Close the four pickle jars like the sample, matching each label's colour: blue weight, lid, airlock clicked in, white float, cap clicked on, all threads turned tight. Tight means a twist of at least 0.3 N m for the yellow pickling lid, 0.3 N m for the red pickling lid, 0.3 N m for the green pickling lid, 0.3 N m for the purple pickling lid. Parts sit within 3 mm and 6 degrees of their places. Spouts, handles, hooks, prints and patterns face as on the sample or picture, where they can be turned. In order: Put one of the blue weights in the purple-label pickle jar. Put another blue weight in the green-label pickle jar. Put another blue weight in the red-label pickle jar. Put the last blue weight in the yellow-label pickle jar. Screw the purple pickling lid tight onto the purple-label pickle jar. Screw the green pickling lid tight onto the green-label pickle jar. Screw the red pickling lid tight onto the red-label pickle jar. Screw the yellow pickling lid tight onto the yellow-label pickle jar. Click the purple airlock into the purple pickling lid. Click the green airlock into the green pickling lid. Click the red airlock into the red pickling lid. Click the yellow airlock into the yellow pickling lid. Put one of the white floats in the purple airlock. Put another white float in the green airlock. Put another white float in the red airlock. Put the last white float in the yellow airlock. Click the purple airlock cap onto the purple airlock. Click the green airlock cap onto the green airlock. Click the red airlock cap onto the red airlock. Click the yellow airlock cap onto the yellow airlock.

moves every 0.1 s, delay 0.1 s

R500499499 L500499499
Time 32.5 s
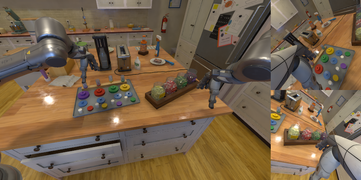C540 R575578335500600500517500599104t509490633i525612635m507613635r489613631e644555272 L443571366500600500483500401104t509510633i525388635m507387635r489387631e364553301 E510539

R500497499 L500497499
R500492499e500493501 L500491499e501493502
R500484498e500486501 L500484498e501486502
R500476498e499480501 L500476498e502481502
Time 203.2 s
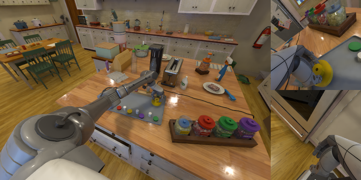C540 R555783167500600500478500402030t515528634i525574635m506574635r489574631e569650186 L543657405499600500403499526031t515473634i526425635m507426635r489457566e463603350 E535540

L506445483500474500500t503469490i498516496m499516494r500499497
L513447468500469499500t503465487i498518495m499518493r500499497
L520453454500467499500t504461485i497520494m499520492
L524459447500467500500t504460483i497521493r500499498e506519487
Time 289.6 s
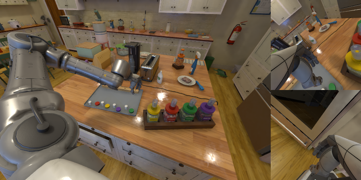C540 R555783168500600500478500402030t515528634i525574635m506574635r489574631e570650187 L497616384501600499452499412041t514477634i525420635m507421635r489457571e401537345 E535540

L470550513501481500500e500521504
L475543510501484500500e501520504
L480533507e500515502
L486523504500497501500
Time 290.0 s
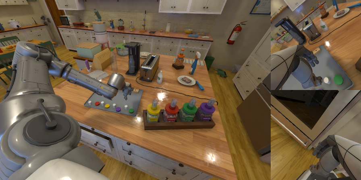C540 R555784168500600500478500403030t515528634i525574635m506574635r489574631e569650187 L484636390501600500477500403041t514477634i525420635m507421635r489457571e400545346 E535540

L493511501
hold
L500499499
hold
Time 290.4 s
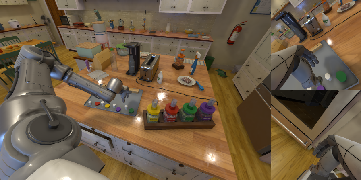C540 R555784168500600500478500403030t515528634i525574635m506574635r489574631e569650188 L480643392500600499480499402041t514477634i525420635m507421635r489457571e400547346 E535540

L500500499m500502500
L501507498t501496500i500504500m500505500
L501515498501499500500
L501525498
L501532498i500500501
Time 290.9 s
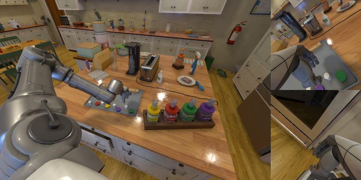C540 R555784168500600500478500403030t515528634i525574635m506574635r489574631e569650188 L480646392500600500480500402035t514475634i525423635m507425635r489457571e401550347 E535540

L501533498t501486497i499506499m500507498r500499498
L501530498t500499500i500502500m500501500r500499500
L500523498t500493499i500505499m500504499r500500499
L500516498t499506502i501498501m500496501r500500501e506511503
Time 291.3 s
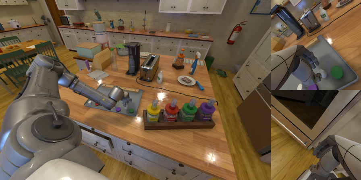C540 R555784167500600500478500402030t515528634i525574635m506574635r489574631e569650188 L480659392500600500481500402022t516466632i525427635m507429634r489456570e404559348 E535540

L500507498e504505502
L501502498t499505501r500500501e501500501
hold
hold
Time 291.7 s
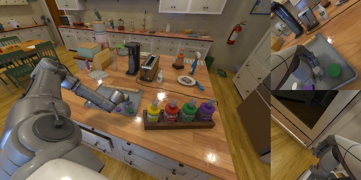C540 R555784168500600500478500403030t515528634i525574635m506574635r489574631e569650187 L480664392500600500480500402030t515472634i526426636m507426635r489456571e405561349 E535540

Lt500497500i500502500m500501500
Lt501494500i500506500m500505500
hold
Lt501495500i500506500m500505500
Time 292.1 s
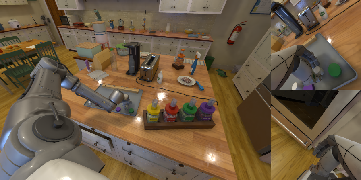C540 R555783167500600500478500402030t515528634i525574635m506574635r489574631e569650187 L480663392500600500480500402024t515469634i526429636m507428635r489456571e405561349 E535540

Lt501496500i500506500m500505500
Lt500501500i500506500m500505500
Lt500496499i499503499m500501499
Lt501488496i499504498m500503498r500500498
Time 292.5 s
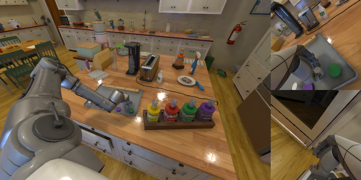C540 R555783168500600500478500402030t515528634i525574635m506574635r489574631e569650187 L480663392500600500480500402019t515469635i526435636m507433636r489456571e405561349 E535540

Lt502480494i498506497m500505497r500500497
Lt502480494i499508497m499507497r500500497
L500497498t502482495i498509497m499508497r500500497
L500488499t501483495i498510497r500500497
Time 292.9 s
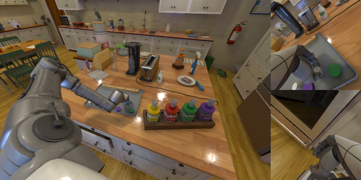C540 R555783168500600500478500403030t515528634i525574635m506574635r489574631e569650187 L480663392500600500480500402016t516465634i526433635m506432635r489456568e405561349 E535540

L500476499t501484495r500500497
L502462498500502500500t501483494r500500497
L505451497500504500500t501483494r500499497
L515443496500506500500t501483494r500499497
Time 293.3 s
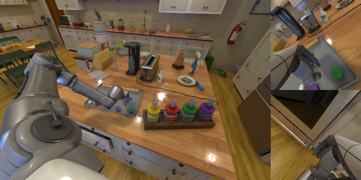C540 R555783167500600500478500402030t515528634i525574635m506574635r489574631e569650187 L480653391500600500479500402016t516465634i525433636m506433635r489456564e403556348 E535540

L525439494500508500500t501483495r500499497e502468499
L531439493500509500500t501483495
L533439493500509500500t501483495r500499498
L535441492500508500500t501483494r500498499
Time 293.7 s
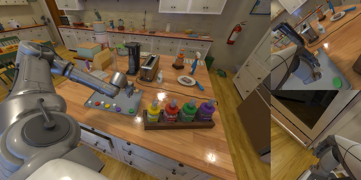C540 R555784168500600500478500403030t515528634i525574635m506574635r489574631e569650188 L490629390500600501468501405016t516465634i525434636m506433635r489455561e402543347 E535540

L538443491500508500500t500483494
L546451489500508500500t500483494e526484513
L553460488500508500500t500483494e536488518
L561471487500509500500t500483494e545494522
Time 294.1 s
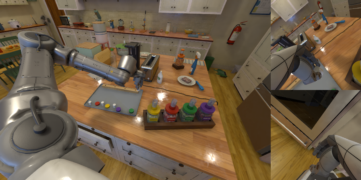C540 R556783168500600500478500402030t515528634i525574635m506574635r489574631e569650188 L507607387501600500458501409016t516465634i525434636m506433635r489453560e408536350 E535540

L564479486500509500500t500483494e550499523
L565487485500508500500t500483495e556502522
Re500500500 L566493485501508500500t500483495e559503519
L567496485501509500500t500483495e562503515
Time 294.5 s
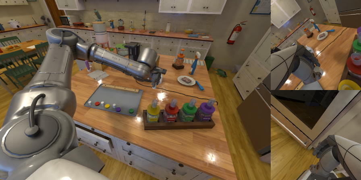C540 R555784167500600500478500403030t515528634i525574635m506574635r489574631e568650188 L533600381500600500447500415016t516465634i525434636m506433635r489453560e427534358 E535540

L566496485500509500500t500483494
L566495485500508499500t499483494
L566496485501508499500t499483494
L566497486501508499500t499483494e561505499
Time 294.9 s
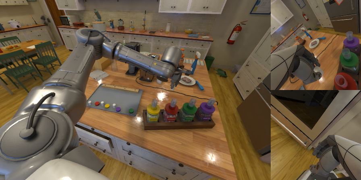C540 R555784167500600500478500402030t515528634i525574635m506574635r489574631e569650187 L560599376499600500437500422016t516465634i525434635m506433635r489453560e452535363 E535540

L566497486500508499500t499483494e560504495
L567497486501508499500t499483494e560505491
L566497486501509499500t499483494e559506487
L565497487501509499500t499483495e560504482
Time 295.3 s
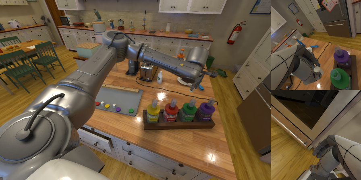C540 R555784167500600500478500403030t515528634i525574635m506574635r489574631e568650188 L588598371499600500428499430016t516465634i525434635m506433635r489453560e477537362 E535540

L563497487500508498500t499483495
L557499488501507498500t499483495
L547503491501505499500t499483494i499509497
L529510495501503499500t498483494
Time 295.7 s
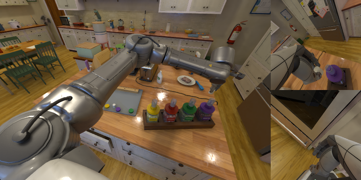C540 R555784167500600500478500402030t515528634i525574635m506574635r489574631e568650187 L613598366499600500421499439016t516465634i525434635m506433635r489453560e500539354 E535540

L513514499t498483494
L501511502t498483494
L498504501t498483494
L498500500t498483494
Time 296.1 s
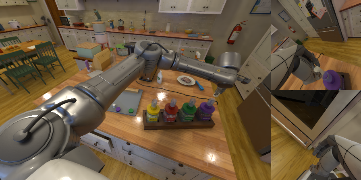C540 R555784167500600500478500402030t515528634i525574635m506574635r489574631e568650187 L619602365500600501420500440015t516465634i526434635m506433635r489453560e509543350 E535540

L499499499500500499500t498483494
L499500499t498483494
L497506500t498483494
L496513500t498483495
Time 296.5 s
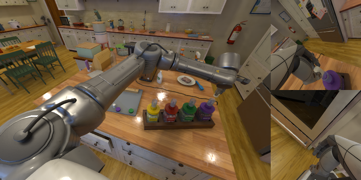C540 R555784168500600501478500403030t515528634i525574635m506574635r489574631e568650188 L619602365500600501420501440015t516465634i526434635m506433635r489453560e508544350 E535540

L496514500t498483495e501507500
L497512499t498483495
L498508499t498483494
L498507499t497483494
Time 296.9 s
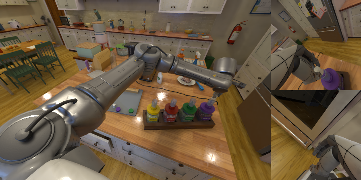C540 R555784167500600500478500402030t515528634i525574635m506574635r489574631e568650187 L618608365500600500420501440016t516465634i526434635m506433635r489453560e508546350 E535540

L499506500t497483494
L498507500t497483494
L498508499t497483494m501507497
L498508500t497483494
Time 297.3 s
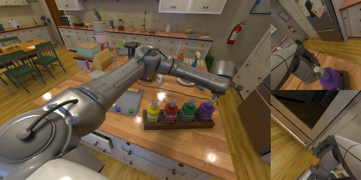C540 R555784167500600500478500403030t515528634i525574635m506574635r489574631e568650187 L619611365500600501420501440015t516465634i526434635m506433635r489453560e508548350 E535540

L498506500t497483494
Lt497483494
Lt497483494
Lt497483494
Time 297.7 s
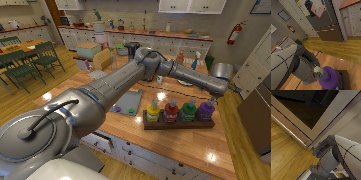C540 R555784167500600500478500403030t515528634i525574635m506574635r489574631e568650187 L618614365500600501420501440016t516465634i526434635m507433635r489453560e509550350 E535540

Lt497483494
Lt497483494
L498498500t497483494
L497498500t497483494
Lt497483494
Lt497483495
Lt497483495
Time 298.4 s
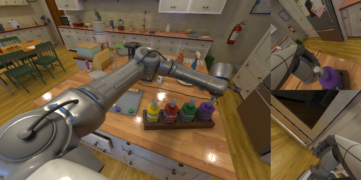C540 R555784167500600500478500403030t515528634i525574635m506574635r489574631e568650187 L618613365500600501420501440016t516465634i526434635m507433635r489453560e508550350 E535540

Lt497483495
Lt498491498i499504499m500504499
Lt500500499i500499500m500500501
Lm500499500
